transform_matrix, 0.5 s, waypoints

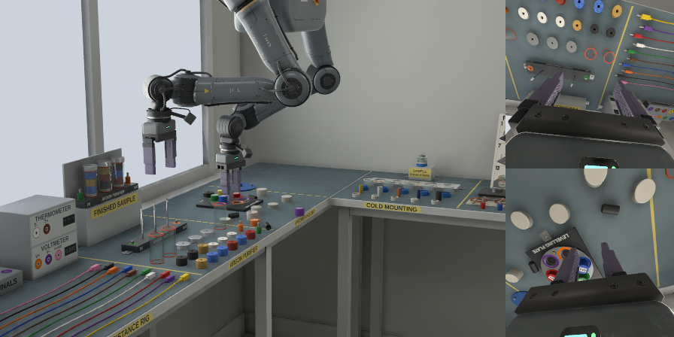R 236 -147 78, 0 0 -100, 26 97 0, 42. L 200 350 247, 0 0 -100, 0 100 0, 94. Base. Camera -930 2206 662, 41 -89 -19, -91 -42 -1
right matrix: -0.967 0.257 0.000 0.236 0.257 0.967 0.000 -0.147 0.000 0.000 -1.000 0.078; gripper: 0.042
left matrix: -1.000 0.000 -0.001 0.200 0.000 1.000 0.000 0.350 0.001 0.000 -1.000 0.247; gripper: 0.094
base: 0.000 0.000 0.000

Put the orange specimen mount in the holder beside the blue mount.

right matrix: -0.655 0.756 0.003 0.102 0.756 0.655 0.001 -0.033 -0.001 0.003 -1.000 0.046
left matrix: -1.000 0.000 0.000 0.200 0.000 1.000 0.000 0.350 0.000 0.000 -1.000 0.247
